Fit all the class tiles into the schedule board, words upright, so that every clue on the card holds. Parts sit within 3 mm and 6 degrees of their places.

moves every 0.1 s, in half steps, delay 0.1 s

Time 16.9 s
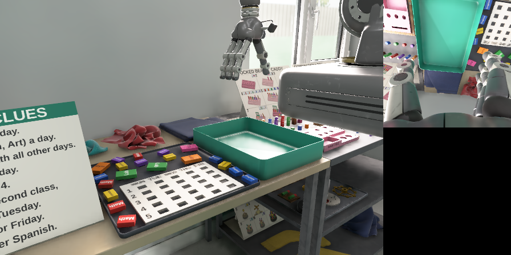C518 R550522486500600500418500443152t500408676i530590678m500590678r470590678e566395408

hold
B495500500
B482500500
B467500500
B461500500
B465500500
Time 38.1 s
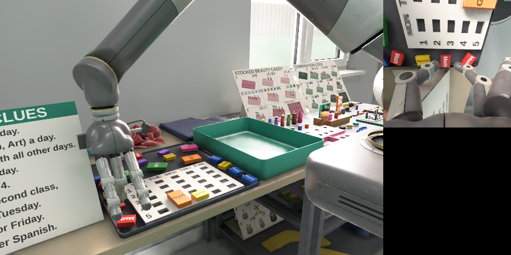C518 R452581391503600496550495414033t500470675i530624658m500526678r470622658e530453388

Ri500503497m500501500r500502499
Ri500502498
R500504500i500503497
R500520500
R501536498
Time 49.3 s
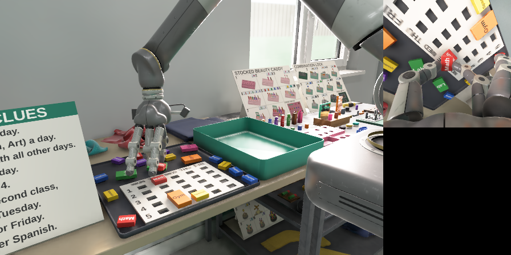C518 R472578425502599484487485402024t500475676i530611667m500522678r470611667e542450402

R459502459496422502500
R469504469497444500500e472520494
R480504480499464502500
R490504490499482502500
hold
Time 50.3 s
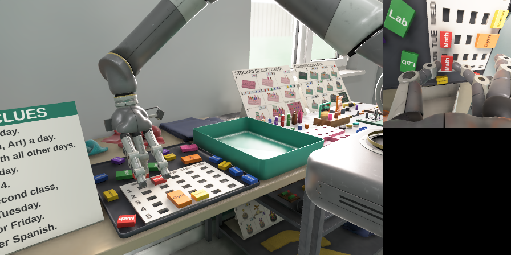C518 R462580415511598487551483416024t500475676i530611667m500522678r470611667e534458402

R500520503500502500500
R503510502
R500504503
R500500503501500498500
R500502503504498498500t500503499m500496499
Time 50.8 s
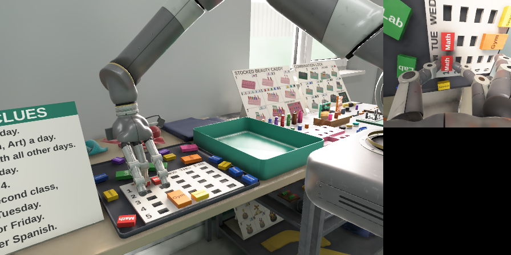C518 R462585415511598487550483415024t500475676i530611667m500522678r470611667e532460403

R500504497514498498500t500501500m500499500
R500506493524500498500t500499500m500501500
R500504493520500500500t500497500m500502500
R501502496t500496500m500503499
R500500500m500502500
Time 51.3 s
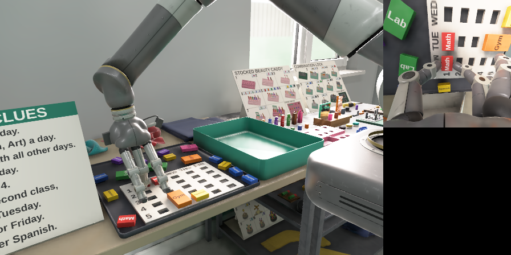C518 R462586414512599500550493414027t500474676i530611667m500524679r470611667e530458396

Rt500497500
hold
hold
R500486500
R498472503499498502500t500498501
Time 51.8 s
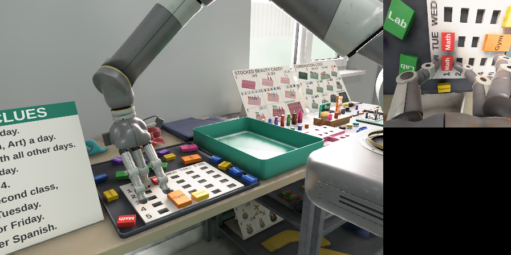C518 R462586414512599500550494414032t500471676i530611667m500526679r470611667e530458396

R491470518499496502500t500500501i500506496m500501499r500506496
R479480537498492503500t500501500i500510493r500510493
R455490549497488508500i500510492r500511492
R434498553497486508500i500507494r500508494
R411502545497486508500i500504496
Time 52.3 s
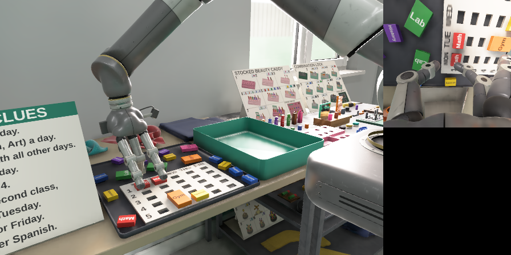C518 R456580421509600499555494417033t500471676i530620661m500527678r470620661e531459399

R395504533497486508500i500503497r500502498
R401504521498488509500r500501499
R420506509500492507500r500501499
R451504505501496506500r500503497
R479502501i500501500
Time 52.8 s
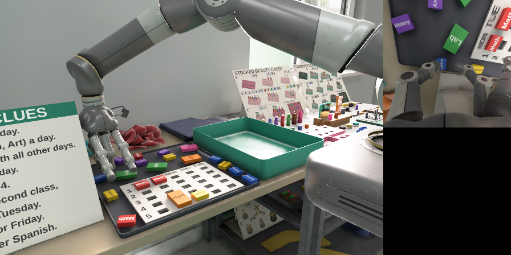C518 R432581429504600497565495424033t500471676i530624657m500527678r470622659e518480403

hold
hold
R500504500
R500520500
R501536498
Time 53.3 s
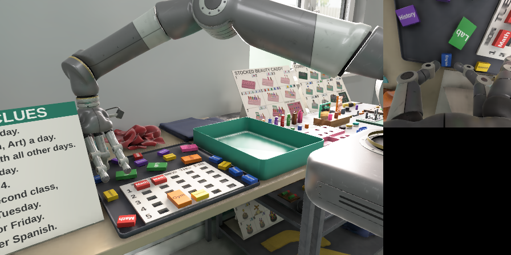C518 R429581430502600497565496424033t500471676i530625657m500527678r470622659e517482403

R501534498
R500520500t500505500m500497501r500502498
Rm500491501
R502504501t500505500m500495500
R500502500t500505500m500494500r500503497
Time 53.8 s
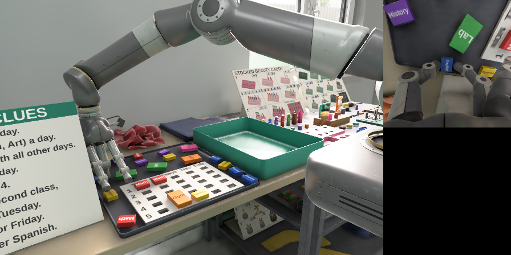C518 R429588429502600497565496424027t500474676i530625657m500524679r470621660e516485403

Rt500503499i500499501m500496498r500502498
Ri500496503m500495498r500499500
Ri500494505r500499501
R500496500t500503499i500494505r500499501
R502476501i500492506
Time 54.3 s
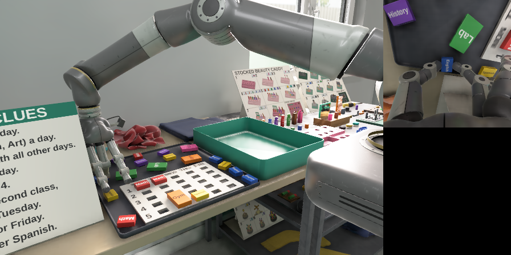C518 R429588429502600497565496424024t500475676i530620661m500523678r470617664e516485403

R504454501500502500500r500499500
R516448502500514500500
R529460505498528499500i500496503r500499500
R551478509497548500500r500495504
R572494512494568501500e546432502
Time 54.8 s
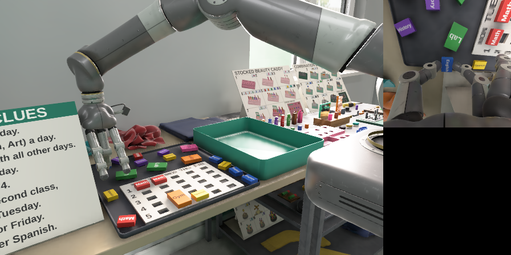C518 R434578430502600496553496415024t500475676i530612667m500523678r470616664e520477403

R586498513494582501500
R591498509496590502500r500499501
R592498507496596502500
R589498505495596504500r500502498
R584500499495594504500r500503498
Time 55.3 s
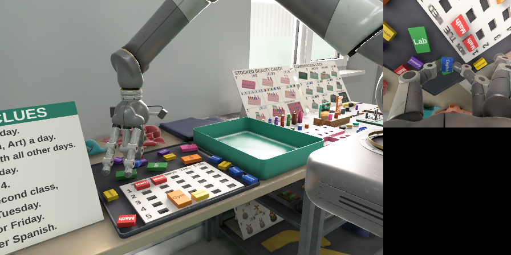C518 R457578433494600494472492404024t500475676i530611668m500523678r470612667e534457402

R580500493498594503500
R572498487500594503500r500499500
R565498481500594503500r500501499
R558500476500592503500e516466437
R552500472500592503500r500498501e508472430
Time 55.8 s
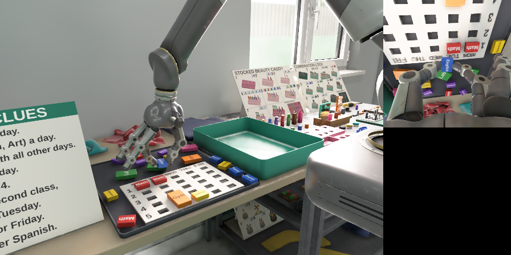C518 R477578430486599502408488463024t500475676i530611668m500523678r470614665e546442391

R544498468502588504500
R538498466503584502500
R532500464504580501500
R528502463504576501500
R525500464503574500500
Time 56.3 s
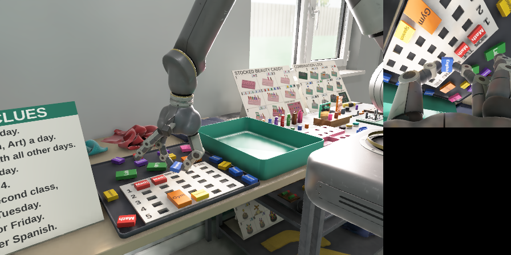C518 R489578421489598514411484542024t500475676i530611668m500523678r470611667e547436372

R522500464504570498500
R517504468504562498500
R511506476504544498500
R508506486502526497500e485510466
R504502495501510498500e491506483
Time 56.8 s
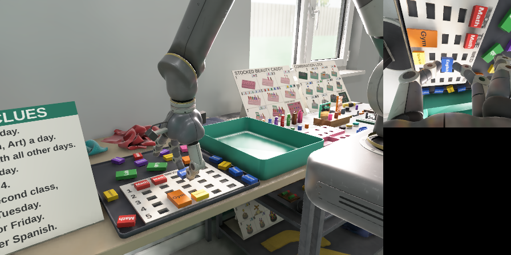C518 R494579413499598520446482583024t500475676i530611668m500523678r470611667e544437356

R501500498500502500500
hold
hold
R498518499498498499500
R498534499
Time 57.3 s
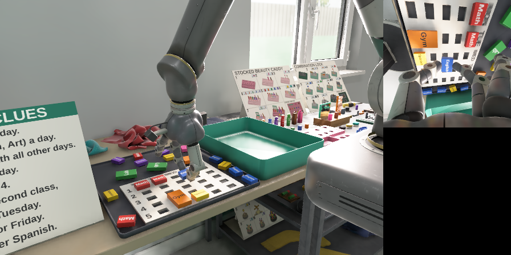C518 R494579413500598520448482584024t500475676i530611668m500523678r470611667e543438354

R499532502
R498518499
R501508498
R500504497
R500502497499498502500
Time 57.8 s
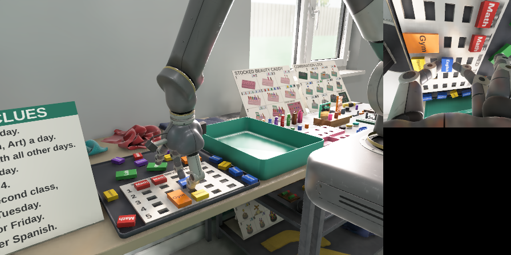C518 R494585413500598520448483584024t500475676i530611668m500523678r470611667e538441355

R500502497496498502500t500503499m500497499r500499501
R502504501484500501500t500501500m500499500r500499500e502500534
R501504508474500501500t500499500m500501500r500500499
R500502507482500501500t500497500m500501500r500501499
R499500504t500496500m500503500
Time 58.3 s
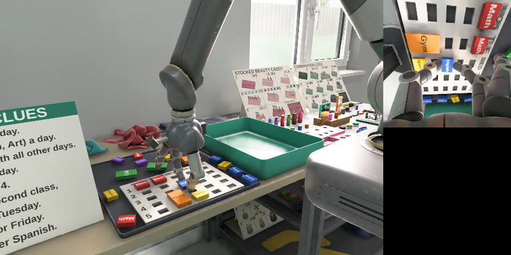C518 R494586413499600508447493585026t500475676i530611668m500524679r470610667e539441363

hold
R502500501i500505496m500502500r500505497
Ri500509493r500508494
Ri500511492r500509493
R500496500i500509493r500508494
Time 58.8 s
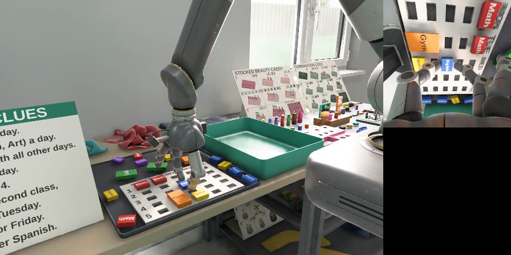C518 R494586413499600507447494585032t500471676i530616664m500527679r470617663e539441365

R499484502
R499472504500502500500t500497500i500503497m500503500r500503498
R495472516500508500500t500495500m500505500
R487478533498518499500
R480488560498532499500r500501499
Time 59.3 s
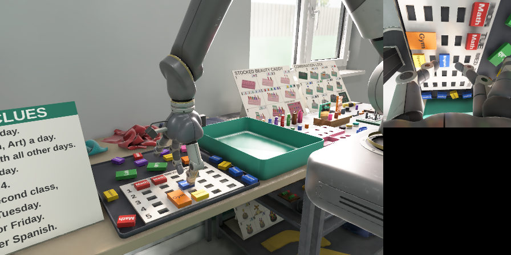C518 R493581416499600507452493587038t500468676i530624657m500530679r470624658e541439364

R471498581499546502500m500501499
R467502600499556502500
R461500611499560502500
R461500614499562502500r500502498e440564542
R461500614500562503500
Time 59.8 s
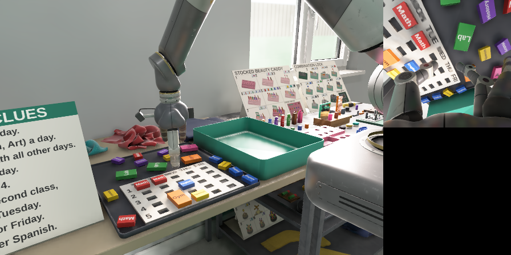C518 R484580441502600505498495600042t500466676i530625657m500531678r470623658e530449372

R461500614500562503500
R464500611500560503500
R468502599502552504500
R472504579502542504500
R480504555503530502500
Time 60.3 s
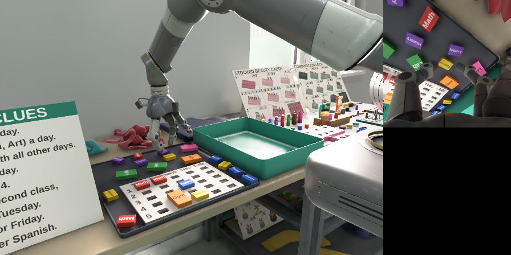C518 R474580470503600503551496586042t500466676i530625657m500531678r470623659e517470388

R489506534502518501500
R494502515502508501500
hold
hold
hold
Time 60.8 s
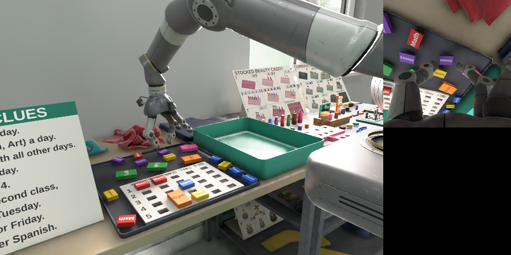C518 R472581477503600503562496579042t500466676i530625657m500531678r470623659e515477394

R500520500
R502538501
R502536501
R500520500500500503500t500505499m500496500r500502498
R500508497t500506499
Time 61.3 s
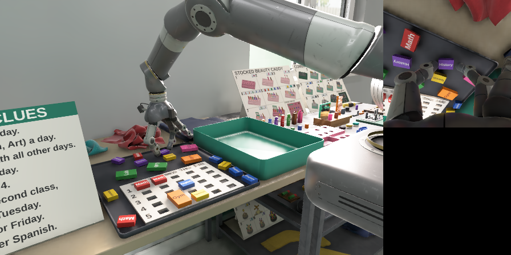C518 R472588477503600503562496579042t500466676i530625657m500531678r470623659e514480395

Rt500506500m500496500
Rt500501500m500500501
R500500500t500501500i500498502m500496499r500501499
Rt500501499i500494505m500495498r500499501
Rt500503499i500493506m500494498r500497502
R500496500i500492506m500495499r500497502
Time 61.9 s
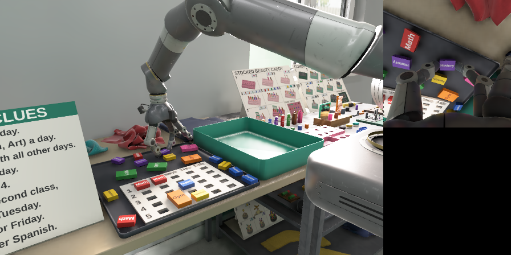C518 R472588477502600503562496579035t500470676i530623659m500528678r470621660e514480395

R500476500i500492506r500497502
R501454496500502500500i500493505r500494504
R503450477500504497500r500493505
R505462454499508494500
R505480424500512493500e492472434
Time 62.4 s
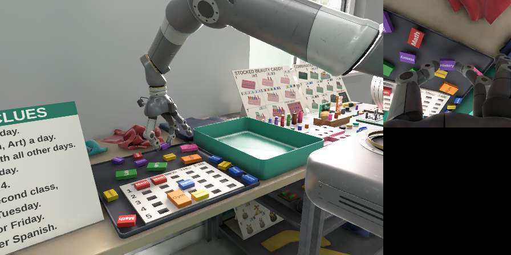C518 R472581474502600503563496578035t500470676i530612667m500528678r470614665e515475392

R507494398499516492500e490474414
R511500380498520489500
R511500373498522489500
R511500370497522488500
R512500371497520488500
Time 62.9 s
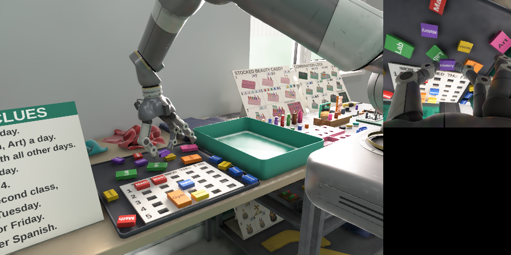C518 R475578447510600502574492567034t500470676i530611667m500528678r470611668e514467369

R511502380496520489500
R510504394496518489500
R507506428496512492500
R504506455496506495500
R503504480
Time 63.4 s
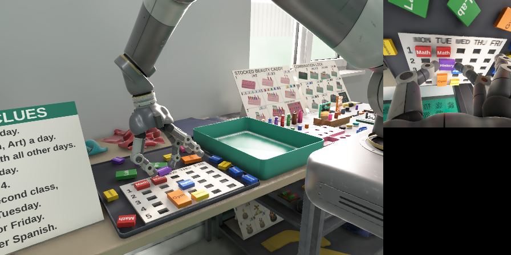C518 R477579417518598497583486554034t500470676i530611667m500528678r470611668e517463350

R502502494498502499500
R500500500
hold
R500502500
R500516500
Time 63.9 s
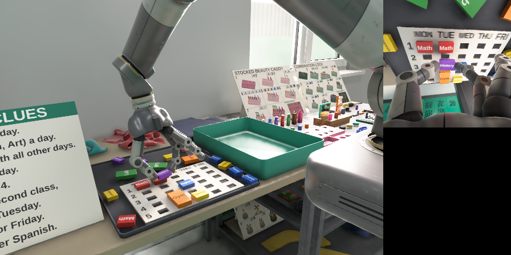C518 R478579414519598496584486552034t500470676i530611667m500528678r470611668e517463349

R499528502500502500500
R499528502
R500520500
R500510500
R499504502500500503500
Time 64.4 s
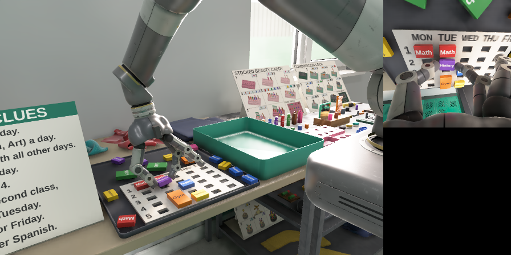C518 R477585415519598495584486552034t500470676i530611667m500528678r470611668e515466350

R496502502503500502500
R497502500505500504500m500497499
R502504497508500513500t500501500m500499500e513484477
R508504496509498522500t500499500m500501500
R508502496507498518500t500497500m500501500
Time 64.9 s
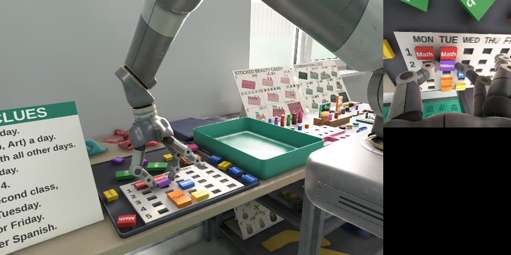C518 R477586415514599499585489551035t500471675i530611667m500529678r470611668e516465347

Rt500497500m500501500
hold
Rt500498500i500505497r500505496
Ri500509493m500501500r500509493
Ri500510492r500511492
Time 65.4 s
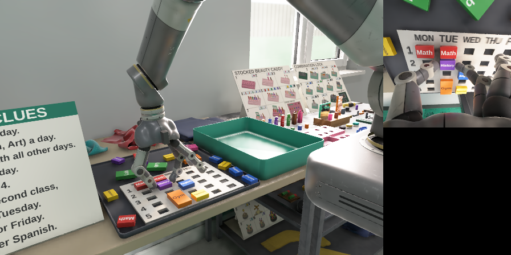C518 R478586414506600502585494552039t500468676i530612667m500530678r470612667e519461346

R500498500i500508494r500508494
R502486501i500505496r500505496
R499472504i500503498m500501500
R489472522r500502498
R476478542500496500500
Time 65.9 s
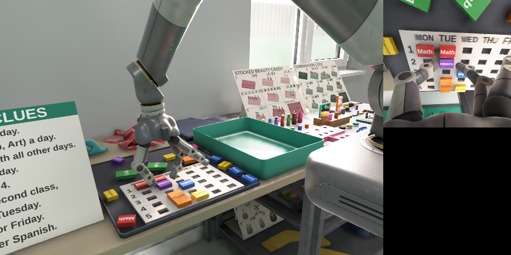C518 R478583415506600502585494552041t500467676i530624658m500531678r470623658e520460345

R461490571500494500500
R451496591499492502500i500501499
R447500600500492503500
R445500602500492503500
R446502597499492504500i500502498
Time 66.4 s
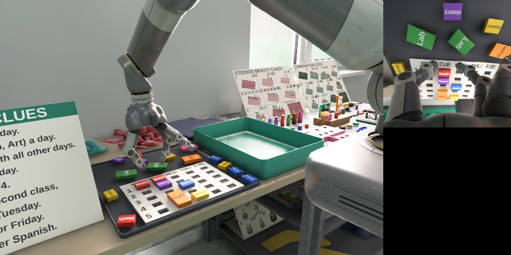C518 R467580435506600502582494556041t500467676i530623658m500531678r470624657e514467360

R451504591501492506500e479554580
R465506569502494504500e486546555
R479506541500496503500
R488502519
Ri500503497
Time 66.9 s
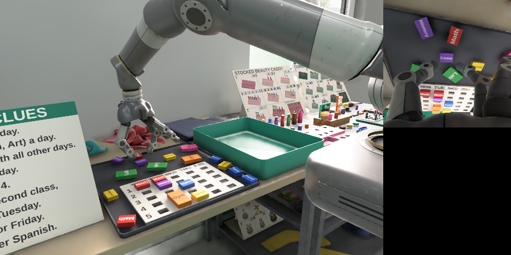C518 R455581455504600502579495561041t500467676i530623659m500531678r470624657e509480379

hold
hold
R500520500
R500538500502500501500
R500536500
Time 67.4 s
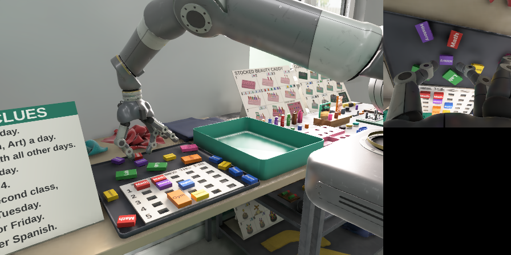C518 R455583456503600502579496562041t500467676i530622659m500531678r470624657e508481380

R498518499t500504500i500502498m500496500
R500508500t500505500m500495500
Rm500495500
Rt500501500m500499500
R502500501t500502500i500502498m500495499r500498502
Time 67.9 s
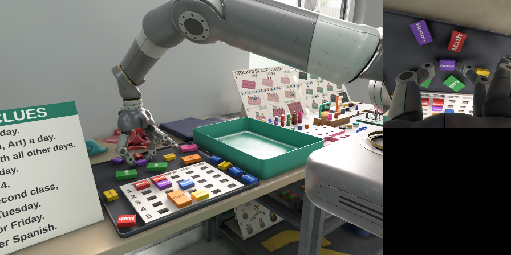C518 R455588456503600503579496562035t500470676i530621660m500528678r470624657e507484380

Rt500502499i500499501r500494505
Rt500503499i500498502r500493506
R500496500i500498502m500495499r500492506
R500476500i500498502r500492506
R501454498500496500500
R509450492500486500500i500498501r500496503
